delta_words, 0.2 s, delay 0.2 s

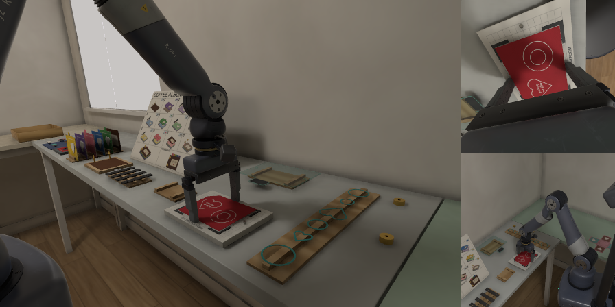R -48 257 542, 2 100 1, -72 2 -69, 108. Base. Camera 284, -2 25 97, 100 6 0

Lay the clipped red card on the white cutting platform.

R left 1 up 1 tipaway 1 tipright 1 close 1 B500500500
